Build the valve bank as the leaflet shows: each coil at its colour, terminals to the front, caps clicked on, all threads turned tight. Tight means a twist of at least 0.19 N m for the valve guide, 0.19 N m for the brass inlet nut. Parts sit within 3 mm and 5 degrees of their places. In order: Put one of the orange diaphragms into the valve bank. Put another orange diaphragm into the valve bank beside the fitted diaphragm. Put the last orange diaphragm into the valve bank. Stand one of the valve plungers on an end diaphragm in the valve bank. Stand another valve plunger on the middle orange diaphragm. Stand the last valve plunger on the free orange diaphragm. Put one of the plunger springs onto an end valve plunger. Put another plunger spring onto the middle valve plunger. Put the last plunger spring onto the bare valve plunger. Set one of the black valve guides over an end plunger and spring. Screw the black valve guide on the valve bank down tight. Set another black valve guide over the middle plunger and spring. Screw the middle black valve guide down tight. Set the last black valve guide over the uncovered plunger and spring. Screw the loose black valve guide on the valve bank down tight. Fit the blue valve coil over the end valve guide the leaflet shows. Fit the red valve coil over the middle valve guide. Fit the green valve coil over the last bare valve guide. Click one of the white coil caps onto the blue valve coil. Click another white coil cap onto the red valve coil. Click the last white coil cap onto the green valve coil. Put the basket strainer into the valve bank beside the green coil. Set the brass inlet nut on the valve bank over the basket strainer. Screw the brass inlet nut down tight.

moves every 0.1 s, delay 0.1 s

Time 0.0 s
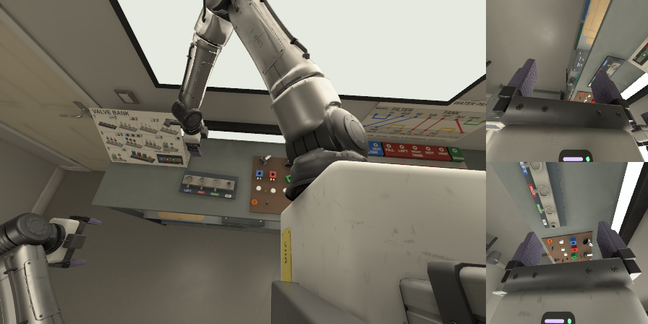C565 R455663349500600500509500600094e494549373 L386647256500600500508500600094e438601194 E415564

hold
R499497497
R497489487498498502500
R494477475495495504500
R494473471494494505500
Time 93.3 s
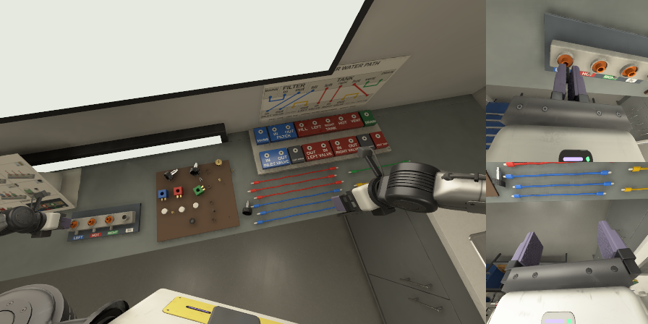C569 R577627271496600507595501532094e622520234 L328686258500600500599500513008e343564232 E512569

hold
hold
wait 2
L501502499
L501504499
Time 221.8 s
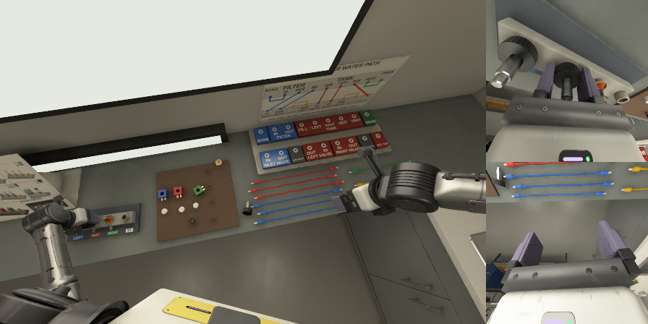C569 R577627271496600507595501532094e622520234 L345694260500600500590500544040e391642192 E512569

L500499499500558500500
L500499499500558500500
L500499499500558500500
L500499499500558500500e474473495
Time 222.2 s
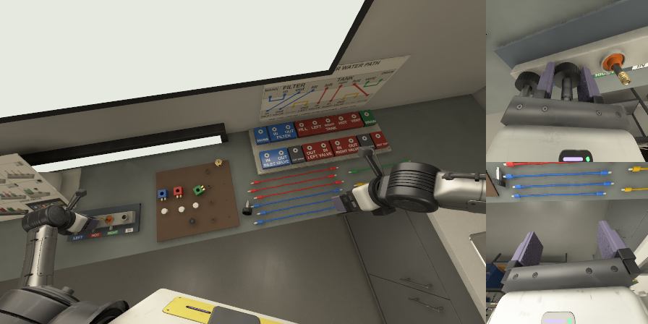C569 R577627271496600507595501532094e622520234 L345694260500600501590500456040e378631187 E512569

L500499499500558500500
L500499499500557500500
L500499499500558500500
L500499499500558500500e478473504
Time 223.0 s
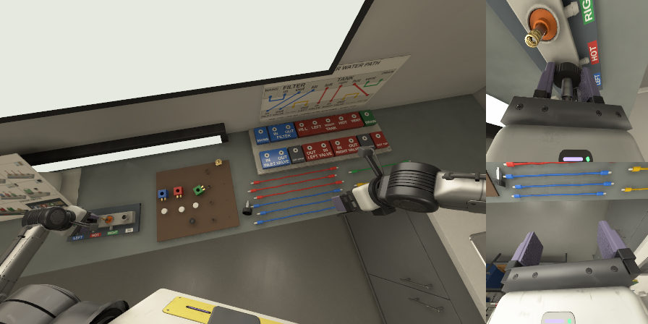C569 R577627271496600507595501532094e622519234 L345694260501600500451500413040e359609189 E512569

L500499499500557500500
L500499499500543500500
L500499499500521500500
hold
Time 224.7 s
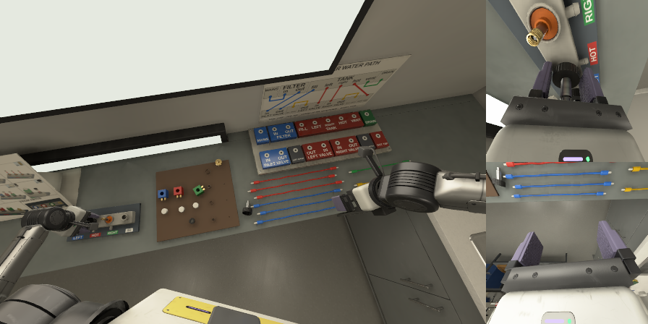C569 R577626271496600507595501532094e622519234 L345694260501600500472500404048e360610188 E512569

L500501500500444500500
L500500500500444500500
L500500501500443500500e525528500
L500500500499443500500
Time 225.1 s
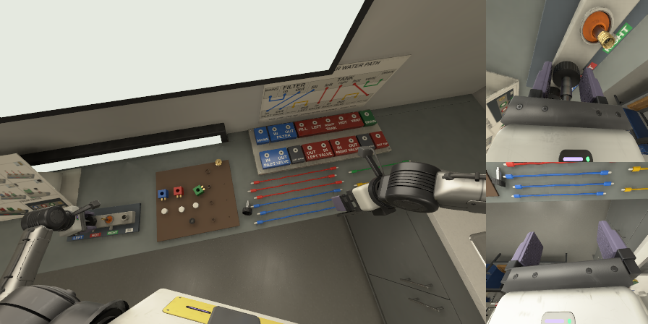C569 R577627271496600507595501532094e622519234 L345694260500600501550500413048e369621186 E512569

L500501500499443500500
L500500500500443500500e528528507
L500500500500444500500
L501500500500443500500
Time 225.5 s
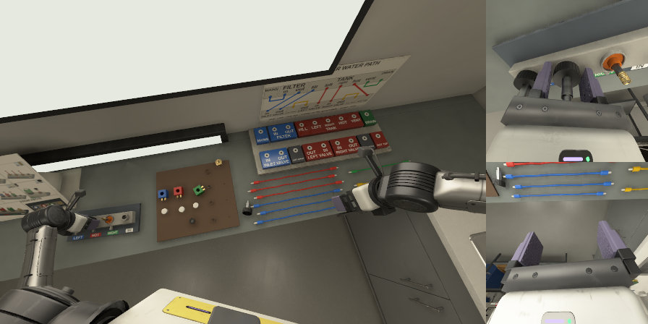C569 R577627271496600507595501532094e622520234 L345694260500600500595500467048e380633187 E512569

L499500500499443501500
L500500500500443501500
L500500501500444500500
L500500500500444500500
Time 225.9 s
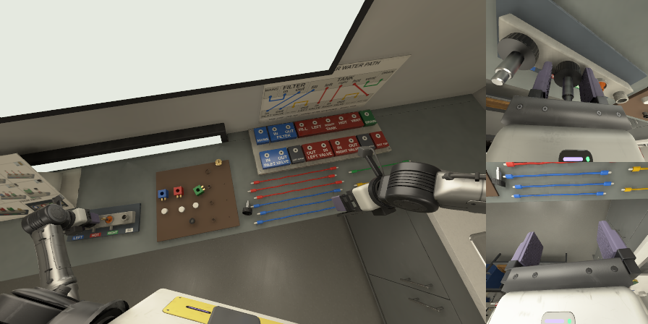C569 R577627271496600507595501532094e622519234 L345694260500600500583500555048e392643193 E512569

L500500501500443500500e530520527
L500501500500444500500
L501501500500444500500
L500500500499444500500
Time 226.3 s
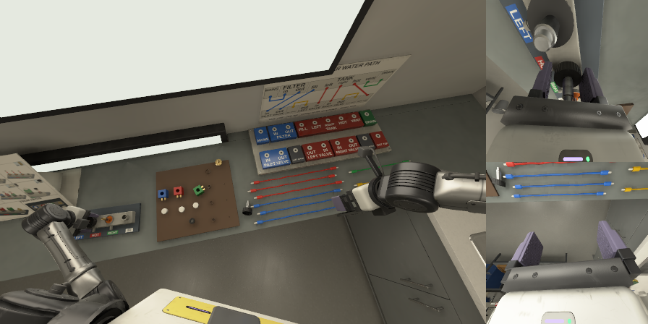C569 R577627271496600507595501532094e622519234 L345694260500600500528500596048e404651203 E512569

L500500500499443500500
L500500501500443500500
L500500500500443500500
L500500500499444500500
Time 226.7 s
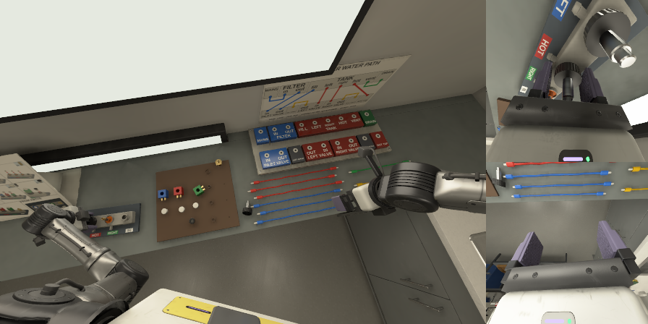C569 R577627271496600507595501532094e622519234 L345694260500600500441500581048e414655217 E512569

L499500500499449500500
L500500500499469501500
L500500500500488501500
hold
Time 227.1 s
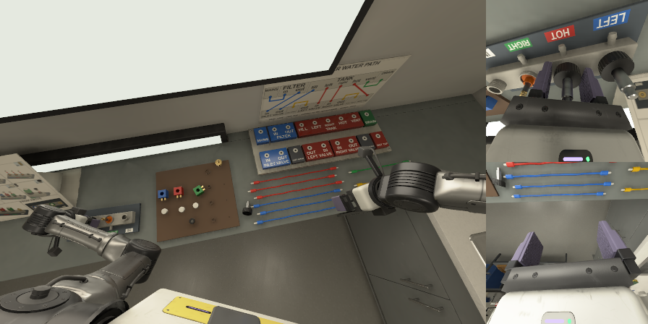C569 R577627271496600507595501532094e622519234 L345694260501600500404501526048e420656230 E512569

L499499501500501500487
hold
L500500500
hold
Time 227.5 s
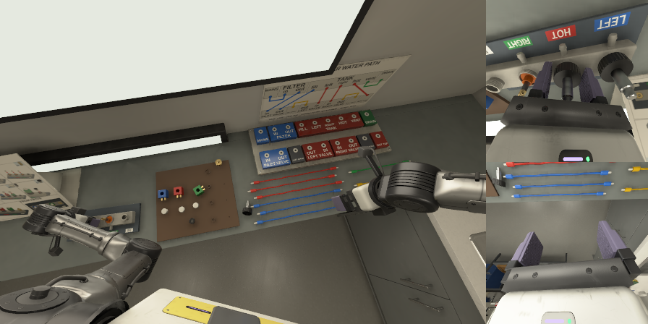C569 R577627271496600507595501532094e622519234 L345694260500600500403500525048e420656230 E512569

hold
hold
hold
hold
L501500500500505500492
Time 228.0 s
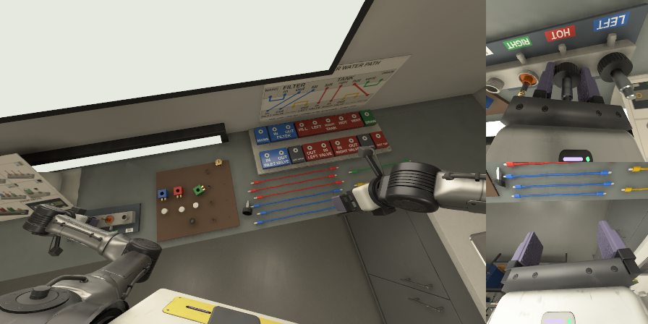C569 R577627271496600507595501532094e622519234 L345694260500600500403500525040e421656230 E512569

L500500500500524500500
L500500500500545500500
L500500500500555500500e481498460
L501500500500557500500
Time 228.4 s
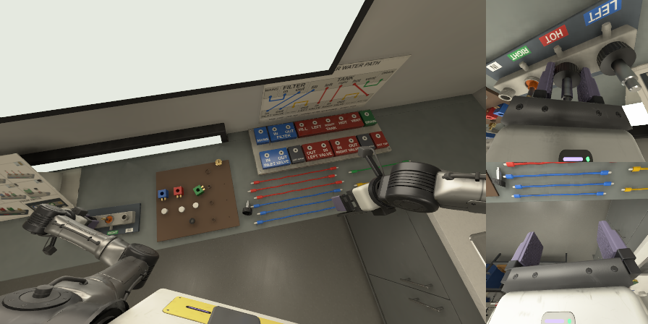C569 R577627271496600507595501532094e622519234 L345694260500600500416500554040e418656224 E512569

L501500500500558500500
L501500500500557500500
L501500499500557500500
L501500499500557500500
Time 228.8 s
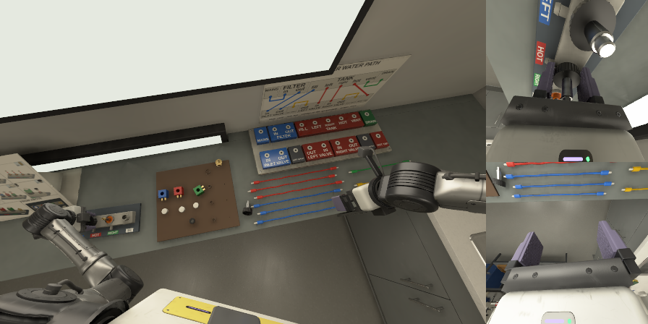C569 R577627271496600507595501532094e622519234 L344694260500600500481500598040e409653209 E512569

L501500499500558500500
L501500499500557500500
L501500499499557500500
L501500499499557500500
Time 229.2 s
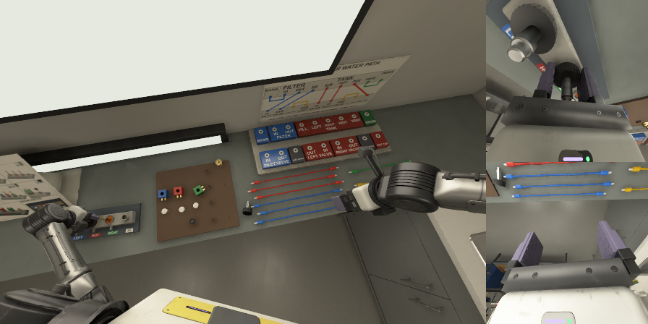C569 R577627271496600507595501532094e622520234 L344695260499600501558500581040e397647197 E512569

L501500499499557500500
L501500498499557500500
L501500498499557500500
L501500498499557500500
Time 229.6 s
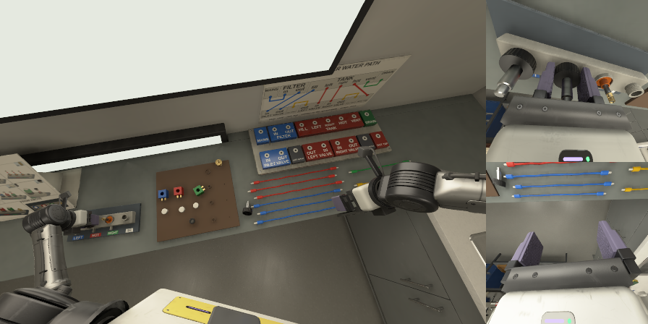C569 R577627271496600507595501532094e622520234 L345695260500600501599500514040e385638189 E512569

L500500498500557500500e473474493
L500500498500558500500
L500500498500558501500
L500500498499557501500
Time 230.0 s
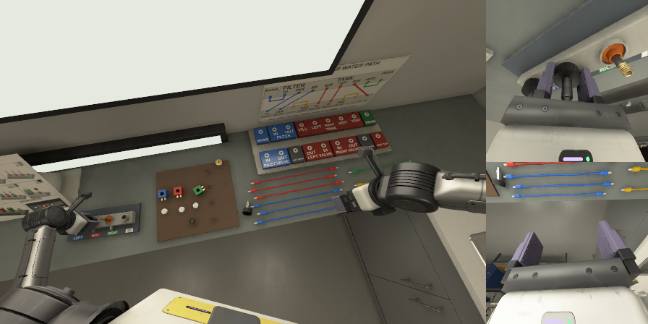C569 R577627271496600507595501532094e622520234 L345695260501600501584500446040e374627186 E512569

L500500498499557501500e477474502
L500500499500557501500
L500500499500557500500
L500500499500558500500
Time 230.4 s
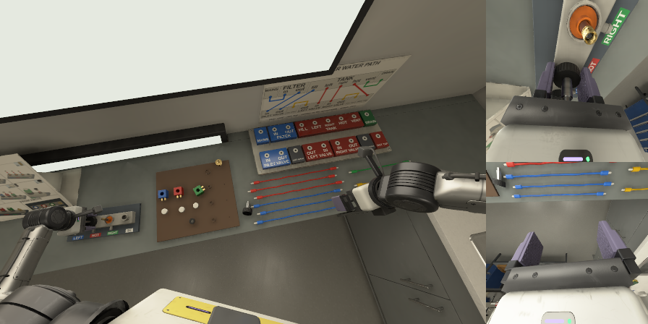C569 R577627271496600507595501532094e622520234 L345695260500600500509500400040e364616187 E512569

L499500499500558500500e482475509
L499500499500557500500
L500499499500556500500
L500499499500552500500
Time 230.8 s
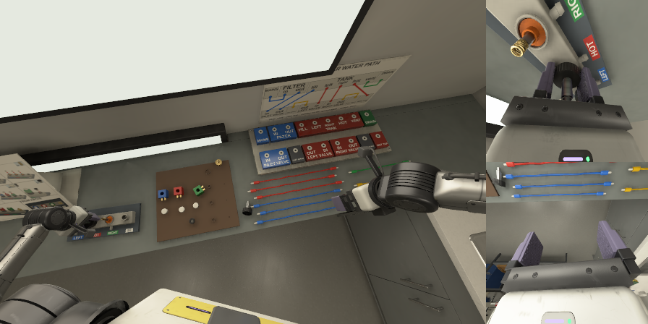C569 R577627271496600507595501532094e622520234 L345695260501600500434500425040e356606191 E512569

L500499500500533500500
hold
hold
L500499500500500500510
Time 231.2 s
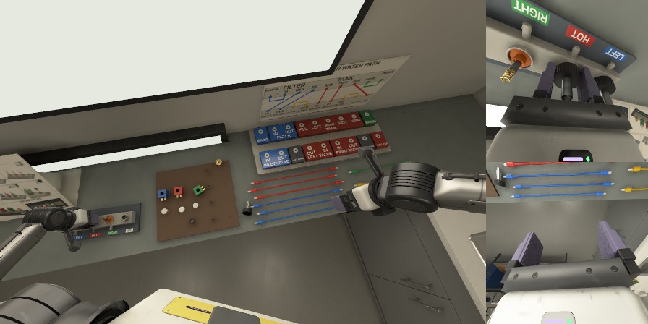C569 R577627271496600507595501532094e622520234 L345695260500600500406500465040e352599195 E512569

L500499500500500500508
hold
hold
L500500500
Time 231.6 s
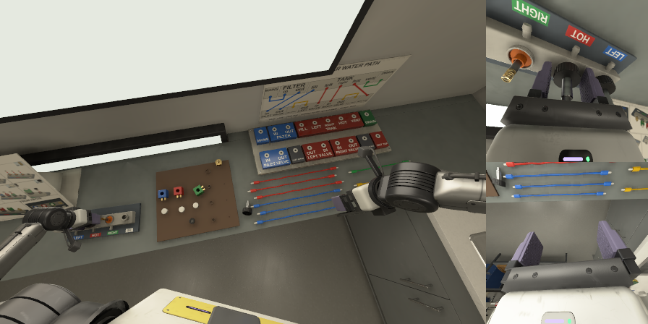C569 R577627271496600507595501532094e622520234 L345695260500600500406500465050e352599195 E512569

L500500500500486500500
L500500500500464500500e511517489
L500501500500449500500
L501501500500444500500
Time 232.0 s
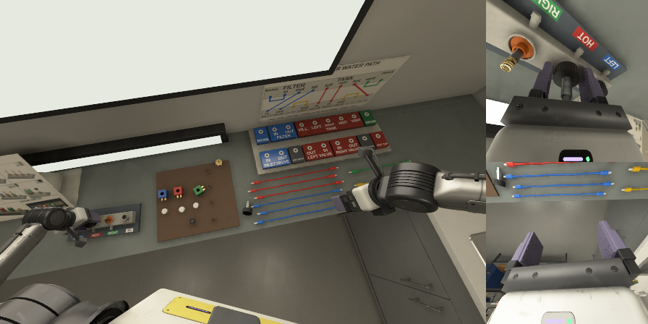C569 R577627271496600507595501532094e622520234 L345695260500600500416500445048e354602193 E512569

L500500500500443500500
L500500500500443500500e519526489
L500500500500443500500
L500500500500443500500
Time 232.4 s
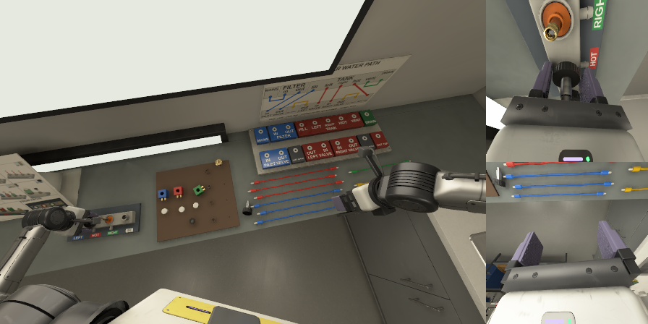C569 R577627271496600507595501532094e622519234 L345695260501600500492500400048e361612188 E512569

L500500500500443500500e523527496
L500501500500444500500
L501501500500444500500
L500500500499444500500e526527503
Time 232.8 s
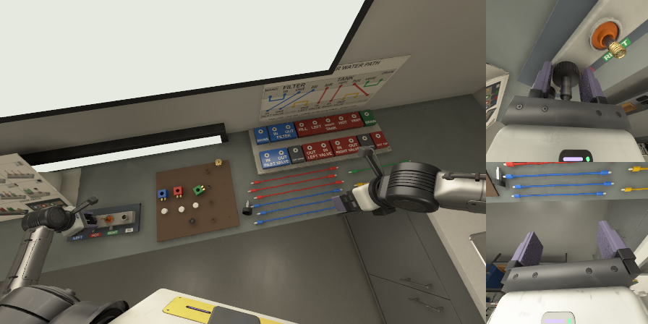C569 R577627271496600507595501532094e622519234 L345695260501600501559500419048e370623186 E512569

L500500500499443500500
L500500501500443500500
L500500500500443501500
L500500500500443500500
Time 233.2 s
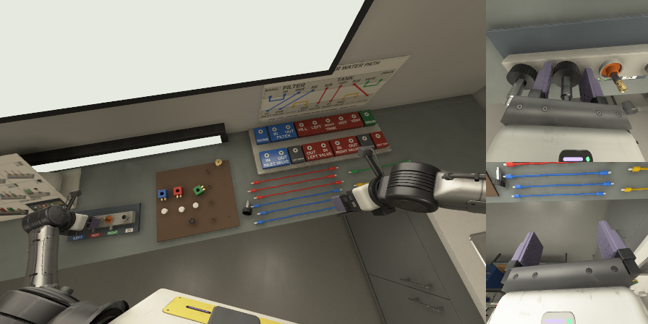C569 R577627271496600507595501532094e622520234 L345695260500600501600500497048e381634188 E512569

L500500500500444500500
L500500500500444500500e530524520
L500500500499443500500
L501501501500443500500
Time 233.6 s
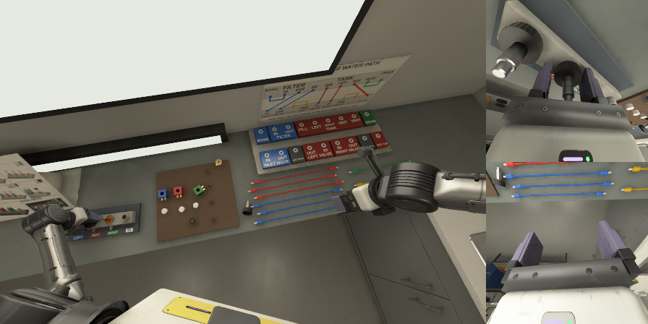C569 R577627271496600507595501532094e622519234 L345695259500600500572500570048e393644193 E512569

L500500501500444500500
L500500500500444500500
L500500500499443500500
L500500500499443500500
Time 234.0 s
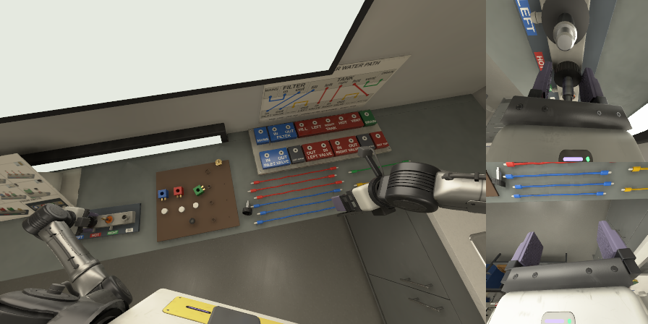C569 R577627271496600507595501532094e622520234 L345695260500600500499500600048e405651204 E512569

L500500500500443500500
L500500500500444501500
L500500500499444500500
L500500501499444500500
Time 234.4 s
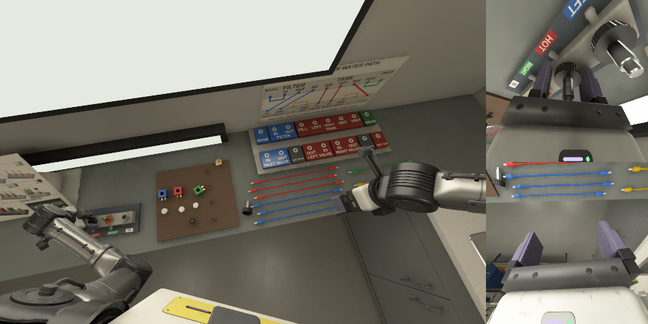C569 R577627271496600507595501532094e622520234 L345695260500600500427500568048e415655218 E512569

L499500501500458500500
L500500500500479501500
hold
L500500500499500500487
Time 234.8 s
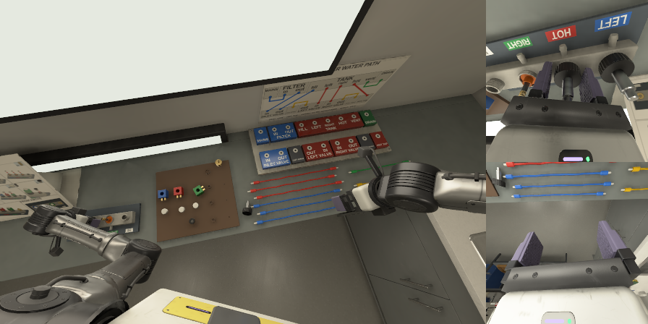C569 R577627271496600507595501532094e622520234 L345695260500600500403500525048e420656230 E512569

hold
hold
hold
L501500499
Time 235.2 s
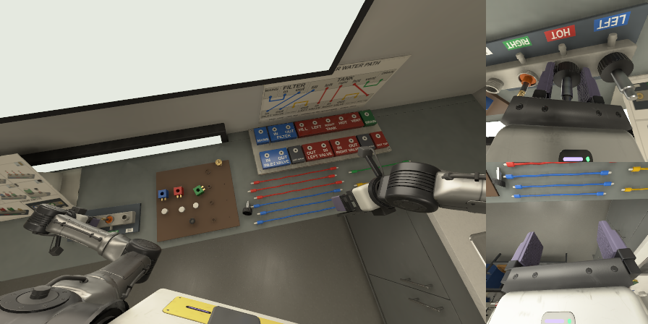C569 R577627271496600507595501532094e622520234 L345695260500600499403500526040e420656230 E512569

hold
L501500499500500500493
L500500499500514500500
L500500499500536500504
L500500499500552500500e482499462
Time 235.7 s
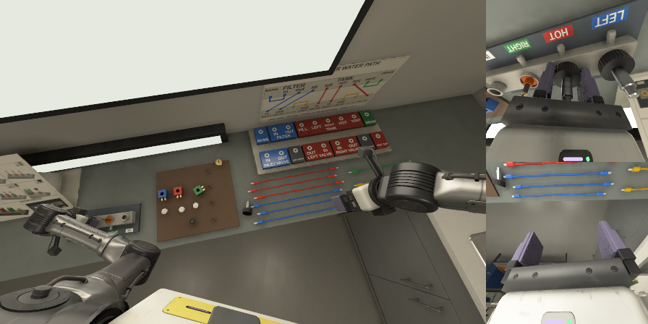C569 R577627271496600507595501532094e622520234 L345695260500600499407500538040e420656229 E512569

L500500499500558500500
L500500499500559500500
L500500499500558500500
L500500499500558500500
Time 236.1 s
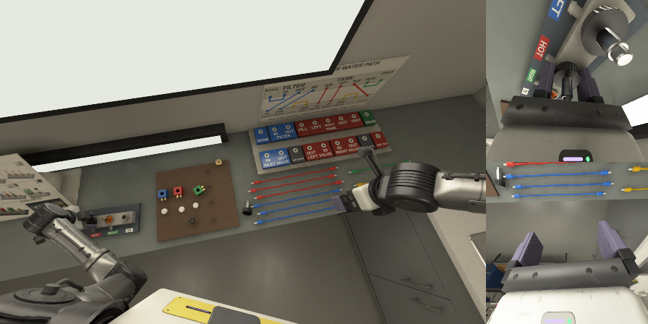C569 R577627271496600507595501532094e622520234 L345695260500600500463500593040e412655214 E512569

L500500499500558500500
L500500499500558500500
L500500499500558500500
L500500499500558500500
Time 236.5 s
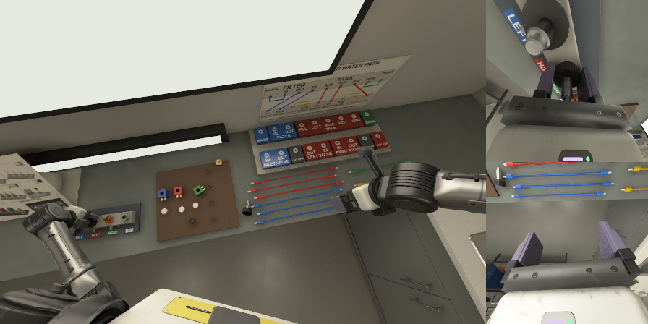C569 R577627271496600507595501532094e622520234 L345695260499600500542500591040e401650201 E512569

L500500499500558500500
L500500499500558500500
L500500499499558500500
L500500499499559500500
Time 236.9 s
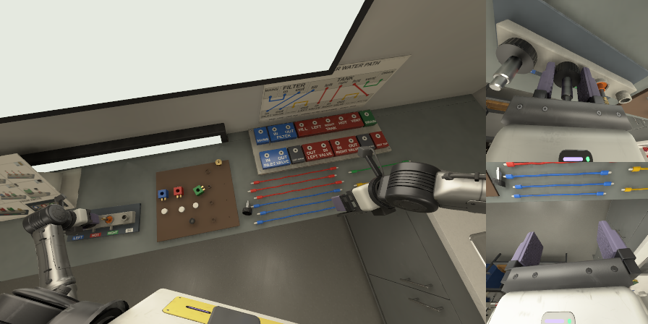C569 R577627271496600507595501532094e622520234 L345695260500600501591500541040e389641191 E512569

L500500499500558500500
L500500499500558500500
L500500499500558500500e474474495
L500500499499553500500
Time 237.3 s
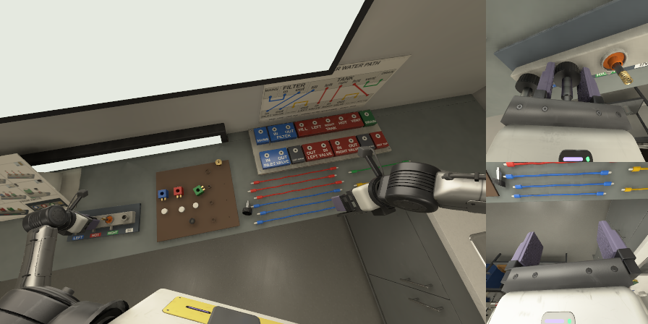C569 R577627271496600507595501532094e622520234 L345695260500600501592500462040e377630187 E512569

L500500499499547501500
L500500499500542501500
L500500499500540500500
L500499499500540500500
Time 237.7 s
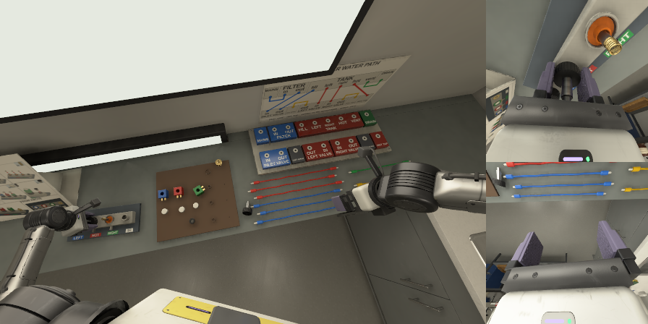C569 R577627271496600507595501532094e622520234 L345695260500600501542500409040e368621186 E512569

L500499499500541500500e485482503
L501500499500535500500
L501500499500523500490
L501500499500515500500
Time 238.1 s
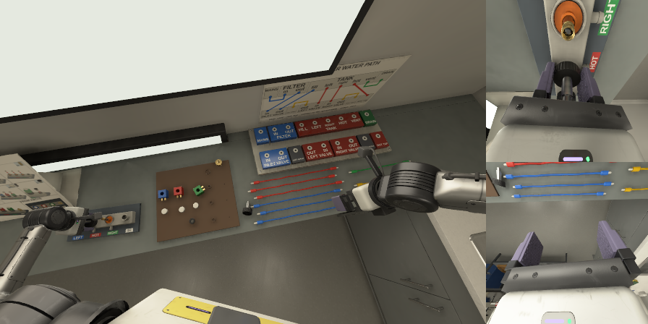C569 R577627271496600507595501532094e622519234 L345695260500600500493500400041e362614188 E512569

L500500499500513500500
L500500499500510500500
hold
hold
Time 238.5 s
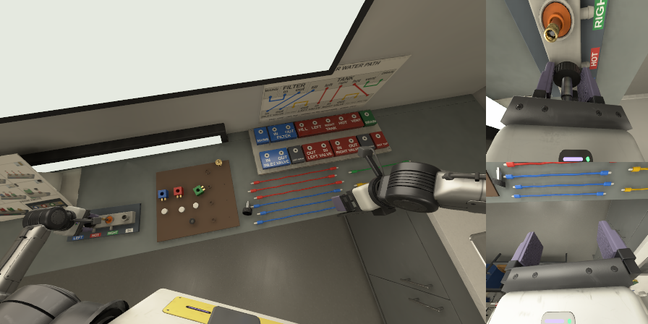C569 R577627271496600507595501532094e622519234 L345695260500600500480500402041e361612189 E512569

hold
hold
L500500499500502500510
hold
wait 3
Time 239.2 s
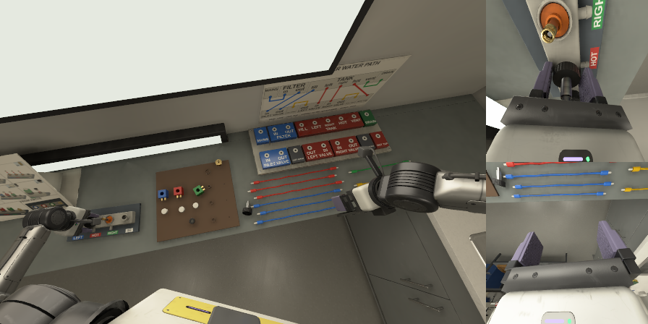C569 R577627271496600507595501532094e622519234 L345695260500600500479500402050e360611189 E512569

hold
hold
hold
L500488500
L501475500
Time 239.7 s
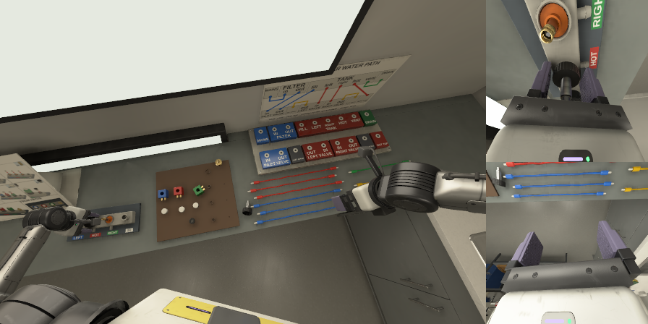C569 R577627271496600507595501532094e622519234 L345695260500600500478500402051e360611189 E512569

L506462501e500491487
L515459502500501500500e512508483
L536472504500506499500e518518486
L555490506500513498500e513516494
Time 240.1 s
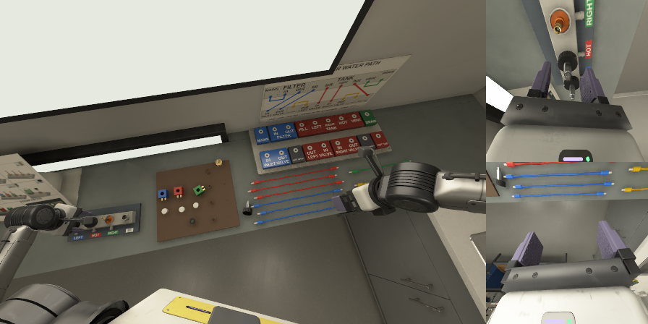C569 R577627271496600507595501532094e622519234 L347681260500600501477501403051e361609184 E512569

L566501508500517497500e507511502
L567504508501518496500e503509507
L567505508501518496500e502511511
L567505508500519496500e502514516
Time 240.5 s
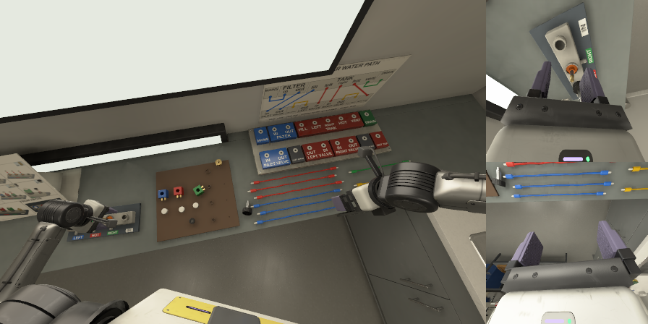C569 R577627271496600507595501532094e622519235 L375680263504600501455503411051e365614183 E512569

L567505508500519496500e504517521
L567505508500518496500e506519525
L568506508500518496500e509523528
L567505508499519496500e513527531
